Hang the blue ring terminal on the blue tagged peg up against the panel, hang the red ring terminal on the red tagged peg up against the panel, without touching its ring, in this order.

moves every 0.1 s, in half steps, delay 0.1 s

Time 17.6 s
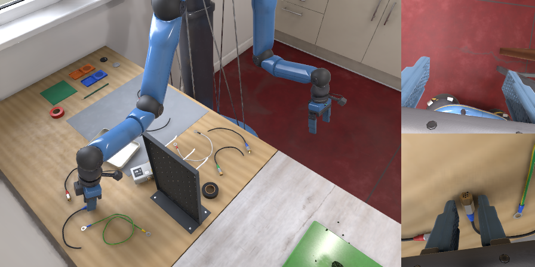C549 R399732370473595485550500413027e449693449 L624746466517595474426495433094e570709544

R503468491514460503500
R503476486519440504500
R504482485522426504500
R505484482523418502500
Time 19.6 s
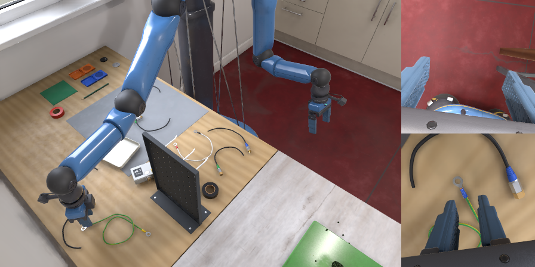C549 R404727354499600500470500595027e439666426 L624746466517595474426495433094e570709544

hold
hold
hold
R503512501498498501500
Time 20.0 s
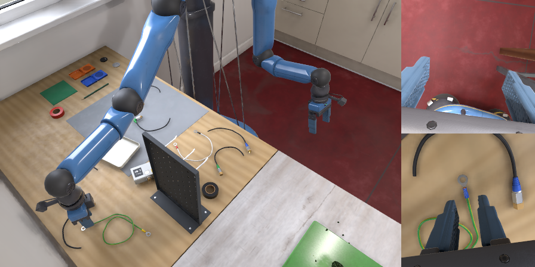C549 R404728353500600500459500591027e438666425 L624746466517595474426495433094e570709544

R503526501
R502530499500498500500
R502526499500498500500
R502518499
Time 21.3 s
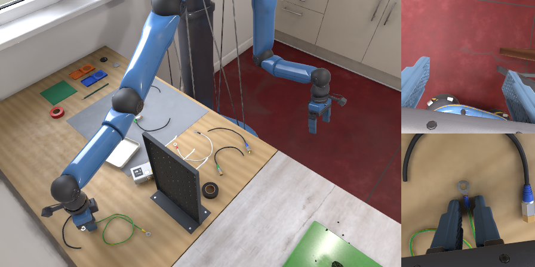C549 R405735353500600500458500591006e438665425 L624746466517595474426495433094e570709544

hold
hold
hold
R503474498499502503500
R506446494498504508500
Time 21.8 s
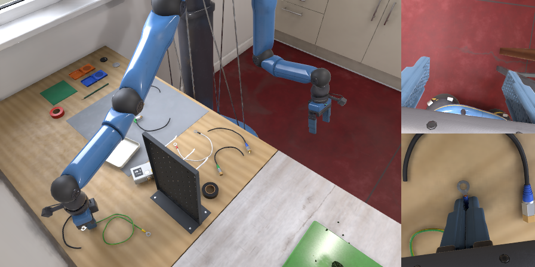C549 R405733353499600499458500591005e439666425 L624746466517595474426495433094e570709544

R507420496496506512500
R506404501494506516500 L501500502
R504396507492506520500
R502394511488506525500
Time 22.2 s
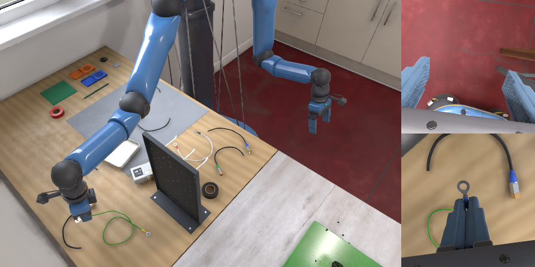C549 R406713353487599494462500593005e444673428 L625746466517595474426495433094e569709544

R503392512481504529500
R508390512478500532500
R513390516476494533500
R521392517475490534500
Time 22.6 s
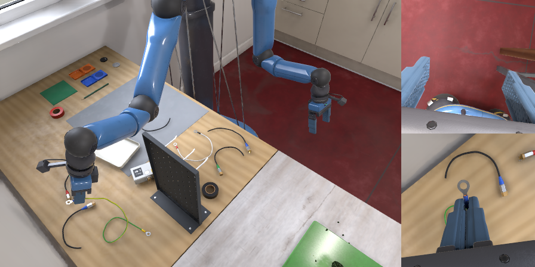C549 R408690355465591478461507592005e450680432 L624746466517595474426495433094e569709544

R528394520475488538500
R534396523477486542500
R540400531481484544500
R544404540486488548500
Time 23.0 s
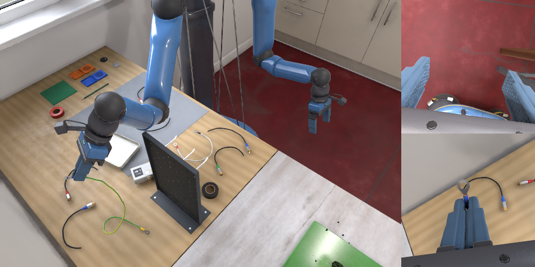C549 R415667361444572458449510585005e459686436 L624746466517595474426495433094e569709544

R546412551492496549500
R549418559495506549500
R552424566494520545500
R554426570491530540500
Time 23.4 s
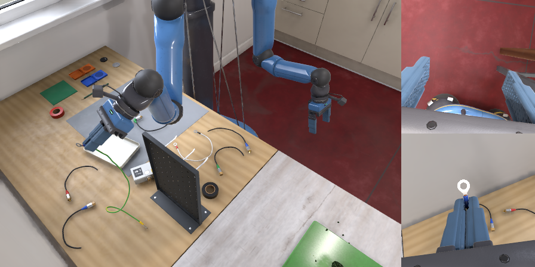C549 R426649374422545457451497587005e472691440 L624746466517595474426495433094e569709544

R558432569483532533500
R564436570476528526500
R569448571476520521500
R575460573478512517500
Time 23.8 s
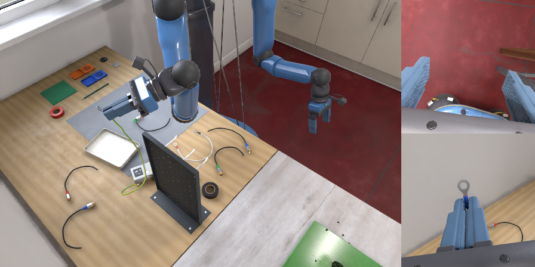C549 R440636390408523469469504595005e485693445 L625746466517595474426495433094e569709544

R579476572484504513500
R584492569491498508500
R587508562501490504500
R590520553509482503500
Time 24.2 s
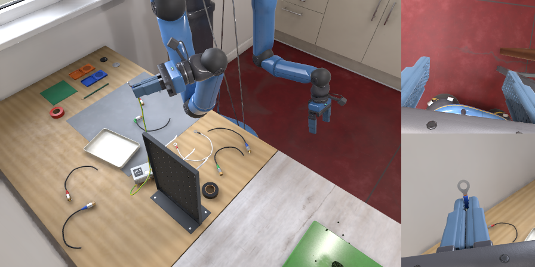C549 R458634405407515465466509594005e495697455 L625746466517595474426495433094e570709544

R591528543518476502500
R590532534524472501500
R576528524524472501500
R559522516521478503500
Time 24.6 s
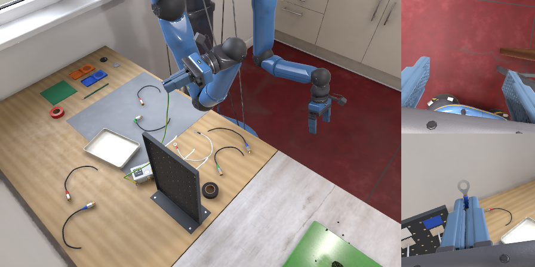C549 R476640413416520450448495585005e501700467 L625746466517595474426495433094e569709544

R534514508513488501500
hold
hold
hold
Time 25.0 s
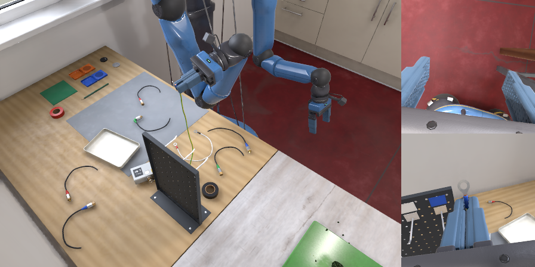C549 R480642414418523447444490582005e502700469 L625746466517595474426495433094e569709544

hold
hold
hold
hold
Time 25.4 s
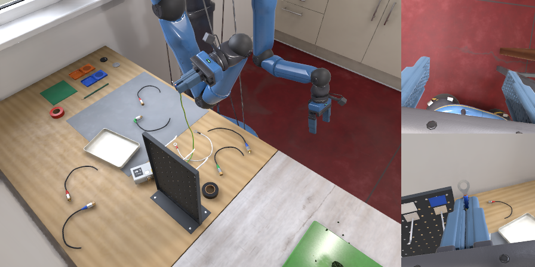C549 R481642414418523447444490582005e502700469 L625746466517595474426495433094e569709544

hold
hold
hold
hold
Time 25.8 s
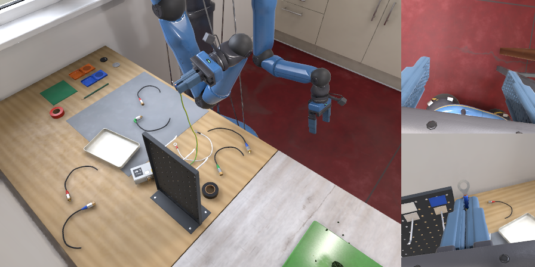C549 R481642414418523447444490582005e502700469 L625746466517595474426495433094e569709544

hold
hold
hold
hold
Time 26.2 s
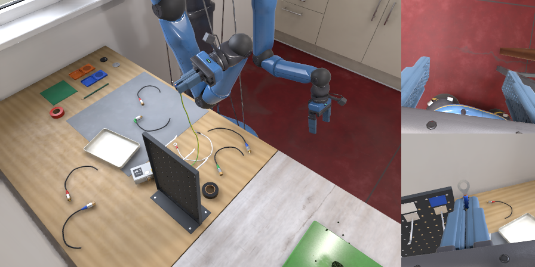C549 R481642414418523447444490582005e502700469 L625746466517595474426495433094e569709544

hold
R498498497
R484494477497496502500
R469488453493494504500
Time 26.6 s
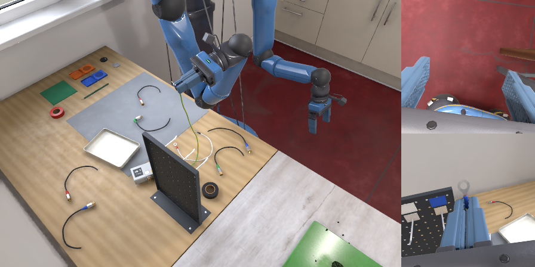C549 R479641412419522446443490582005e501700468 L625746466517595474426495433094e569709544

R454486435492494506500
R444490424490492507500
R442504424490490507500
R446518430490490507500
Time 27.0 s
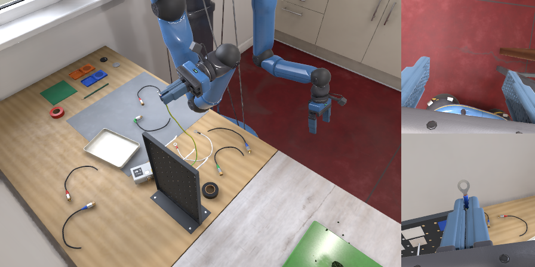C549 R468640396421515441439493579005e493701464 L625746466517595474426495433094e569709544

R463532448490492507500
R482546469492492506500
R508556497492492506500
R530560523492492506500
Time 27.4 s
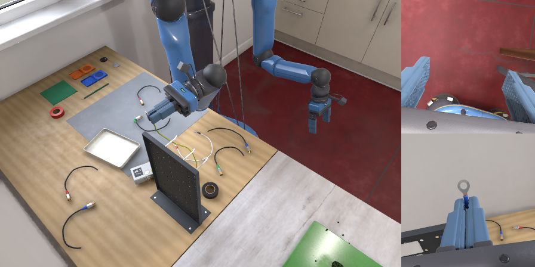C549 R464650389424507436435495576005e484706473 L624746466517595474426495433094e569709544

R548560540490492507500
R557560546490492507500
R558564540490492507500
R554568531490492507500
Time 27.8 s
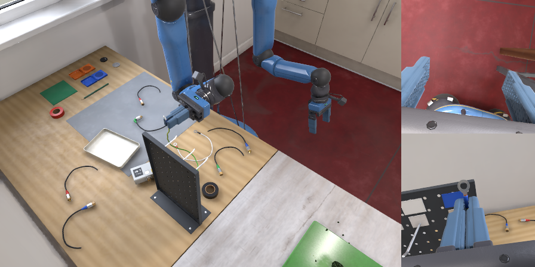C549 R476663398428498431431498572005e476710490 L625746466517595474426495433094e570709544

R542568513490492507500
R526564495492492506500
R505548482493494504500
R491530479495496503500
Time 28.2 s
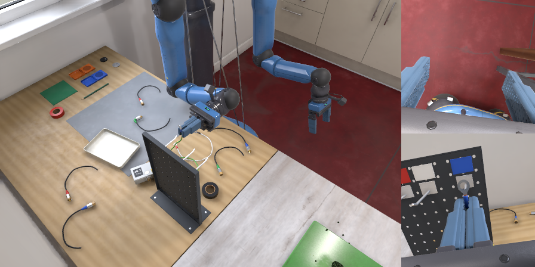C549 R481677398432490427427499568005e471710497 L625746466517595474426495433094e569709544

R489514488
R495504496500498500500
hold
hold
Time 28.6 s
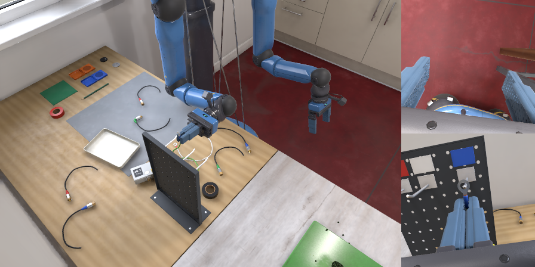C549 R480678396433489426426499567005e470710498 L625746466517595474426495433094e569709544

hold
hold
hold
R500498500
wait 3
R493502493
R488506486
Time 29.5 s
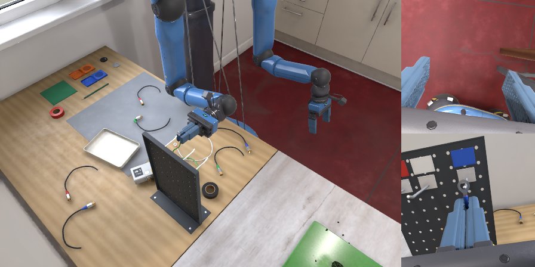C549 R480678396433489426426499567005e470710498 L625746466517595474426495433094e569709544

R487508484
R488508486
R486506486
R482504481
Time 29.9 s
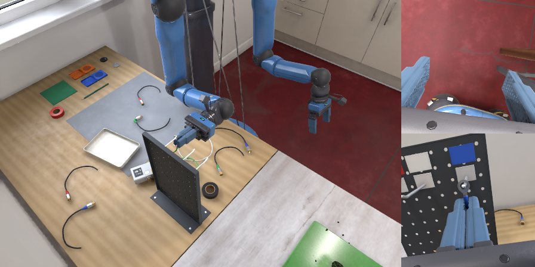C549 R477680393433489426426499567005e471710498 L625746466517595474426495433094e569709544

R475502473
R468500466
R464500461
R466500463
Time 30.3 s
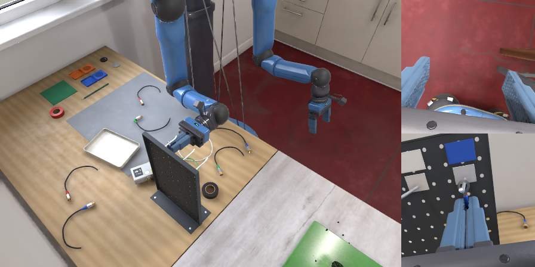C549 R471681386433489426426499567005e472710495 L625746466517595474426495433094e569709544

R475500473
R483502482
R491500489
R496498493
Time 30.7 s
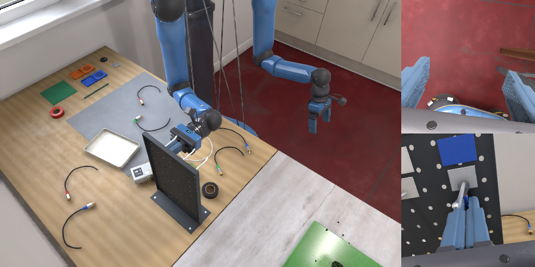C549 R466681381433489426426499567005e473710494 L625746466517595474426495433094e569709544

R498498497
hold
hold
R499500498500500500519
R500500500498500501540
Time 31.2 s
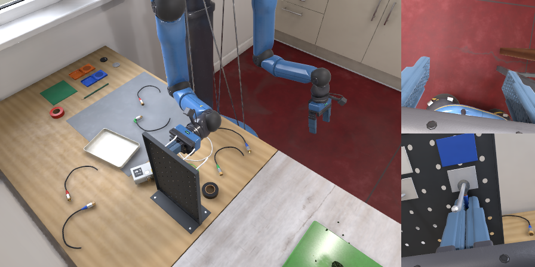C549 R466681380433489426426499567005e473710493 L625746466517595474426495433094e570709544

R501500502498500501540
R503500505500500500540
R503498505500500500540
R501498502500500500540
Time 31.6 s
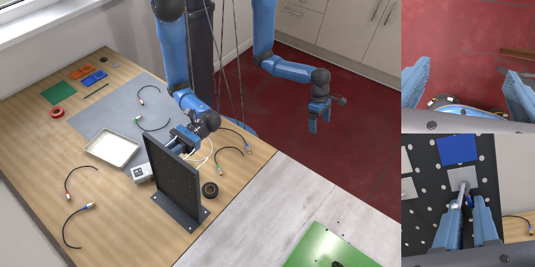C549 R466681381433489426426499567032e473710494 L624746466517595474426495433094e569709544

R500498500500500500533
hold
hold
hold
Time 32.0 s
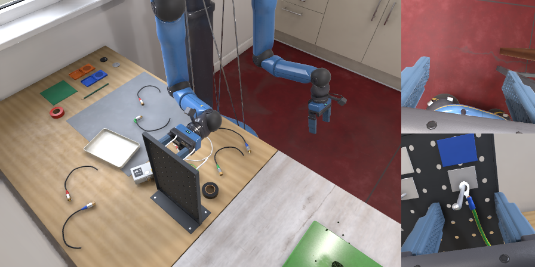C549 R466681381433489426426499567072e473710494 L624746466517595474426495433094e569709544

hold
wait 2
R499500503507500503460
R499500506515500504460
R500502507521500506460
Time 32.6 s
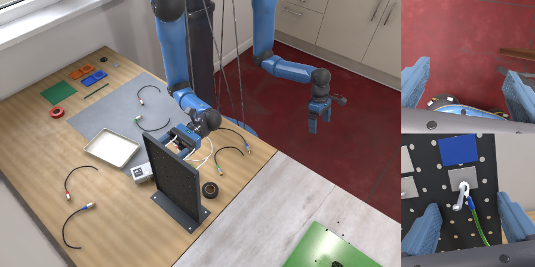C549 R466681382434491426426494567072e473710494 L625746466517595474426495433094e569709544

R498502508522502507500
R498500508521502506460
R499500506518500505467
R499500503
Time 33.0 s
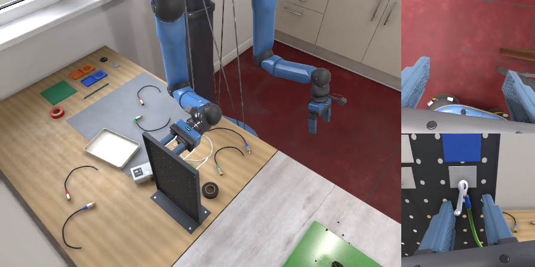C549 R466681383433500426427481565032e473710494 L625746466517595474426495433094e569709544

hold
hold
R500500500500500500482
hold
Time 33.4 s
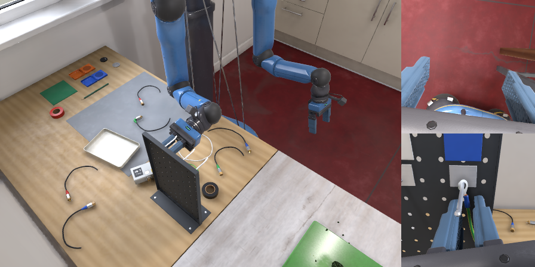C549 R466681383433500426427480565006e473710494 L625746466517595474426495433094e569709544

hold
hold
R499500498
R497500495
R494500494
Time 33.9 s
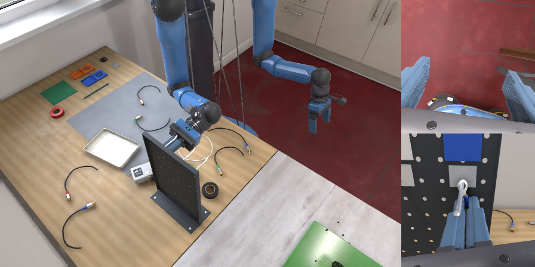C549 R466681383433500426427480565005e473710494 L625746466517595474426495433094e569709544

R493500493
R496500493500502500500
hold
hold
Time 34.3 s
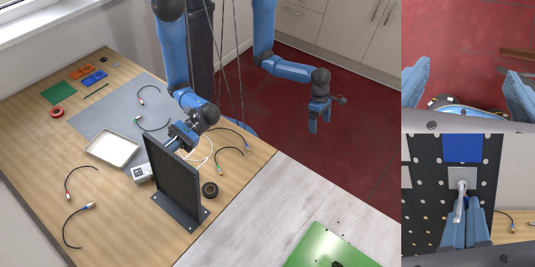C549 R465681382433500426428480566005e473710493 L625746466517595474426495433094e569709544

R500500500
hold
R500500500500500500519
hold
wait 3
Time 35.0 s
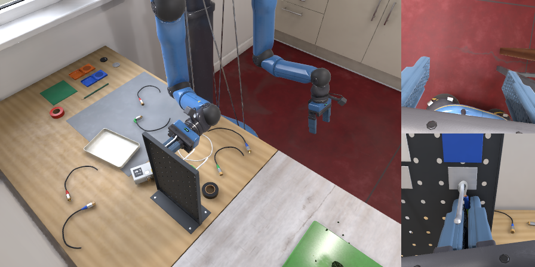C549 R465681382433500426428480566023e473710493 L625746466517595474426495433094e569709544

hold
R501500502500500500522
R503500505
R503498505500500500512
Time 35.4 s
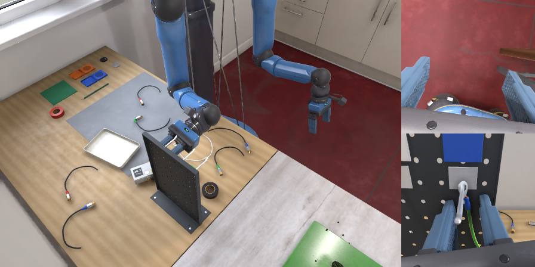C549 R465681382433500426428480566045e473710493 L625746466517595474426495433094e569709544

hold
hold
R500500500
hold
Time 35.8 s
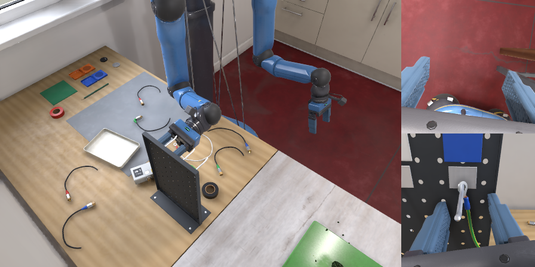C549 R465681383433500426428480566050e473710493 L625746466517595474426495433094e569709544

hold
hold
hold
hold
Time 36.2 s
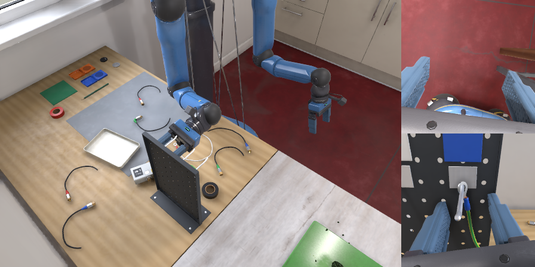C549 R465681383433500426428480566050e473710493 L625746466517595474426495433094e569709544

hold
hold
hold
hold
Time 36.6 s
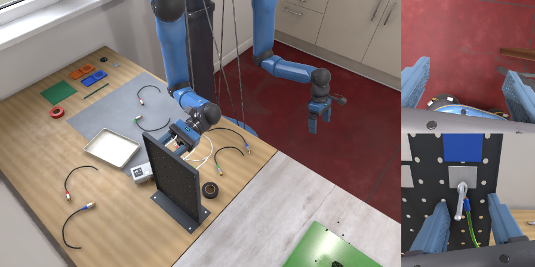C549 R465681383433500426428480566050e473710493 L625746466517595474426495433094e569709544

hold
hold
hold
hold
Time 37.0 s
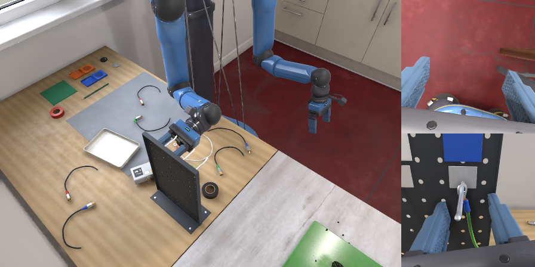C549 R465681383433500426428480566050e473710493 L625746466517595474426495433094e569709544

R518500519
R539500541
R554498560
R560500568
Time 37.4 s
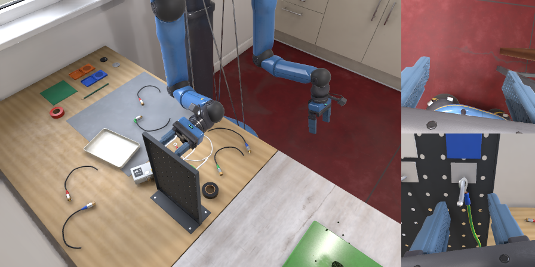C549 R471681388433500426427480566050e472710496 L624746466517595474426495433094e569709544

R554504560
R543512546501500497500
R531532535497498488500
R522550526491496472474
